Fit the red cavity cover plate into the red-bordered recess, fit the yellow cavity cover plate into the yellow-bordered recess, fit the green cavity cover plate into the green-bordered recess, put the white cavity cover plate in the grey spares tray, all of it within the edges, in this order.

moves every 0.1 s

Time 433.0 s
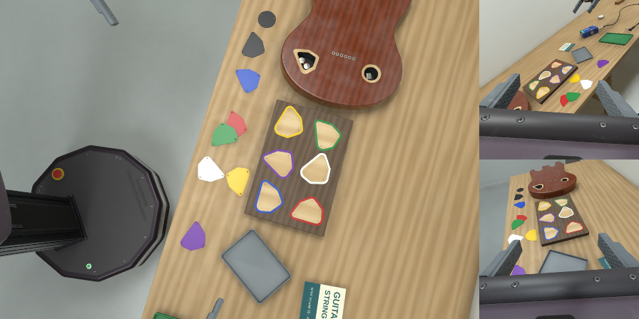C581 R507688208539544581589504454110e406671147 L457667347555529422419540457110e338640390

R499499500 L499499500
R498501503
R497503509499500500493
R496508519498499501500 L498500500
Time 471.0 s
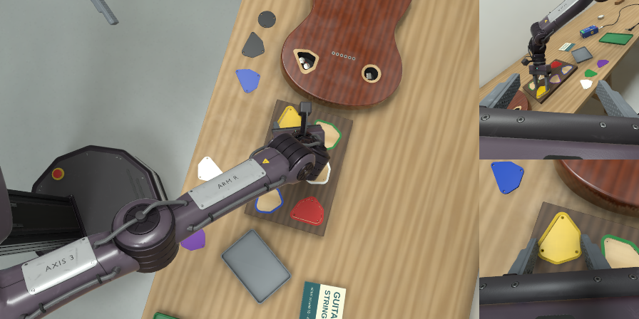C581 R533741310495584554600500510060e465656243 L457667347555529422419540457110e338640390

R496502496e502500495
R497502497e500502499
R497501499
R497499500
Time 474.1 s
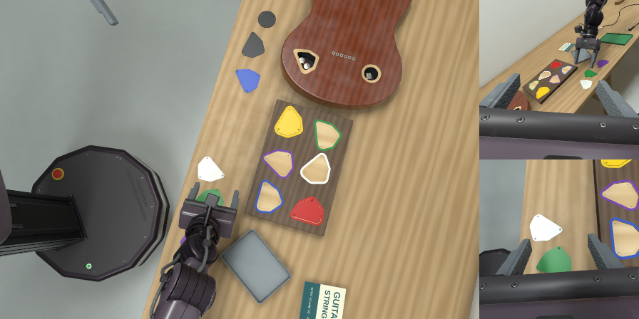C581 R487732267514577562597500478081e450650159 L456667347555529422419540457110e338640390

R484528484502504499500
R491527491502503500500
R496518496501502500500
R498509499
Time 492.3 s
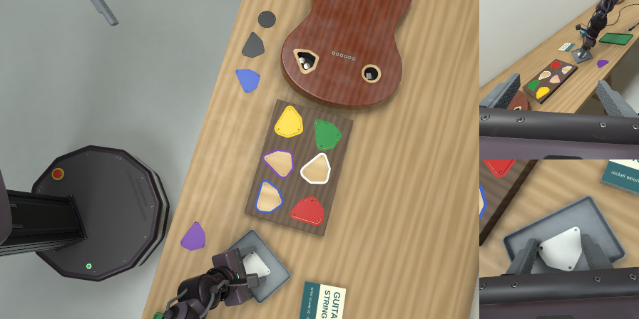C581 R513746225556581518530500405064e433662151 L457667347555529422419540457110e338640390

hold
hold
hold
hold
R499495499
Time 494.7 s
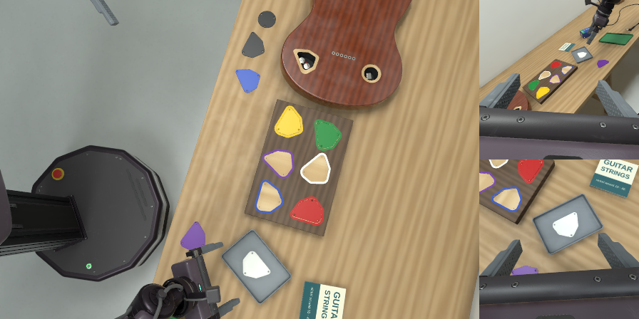C581 R496718223557580517529500404110e430631145 L457667347555529422419540457110e338640390

done
